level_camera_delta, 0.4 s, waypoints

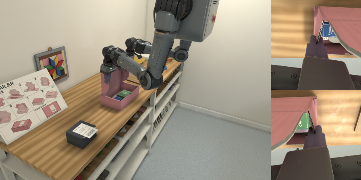R -42 543 1349, -12 99 6, 35 -1 94, 2. L -169 543 1122, -11 99 8, 61 1 79, 2. Base. Camera 1586, 2 47 88, 100 -3 0

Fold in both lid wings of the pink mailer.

R518517478510520525498 L529517496515480521498 B500500500
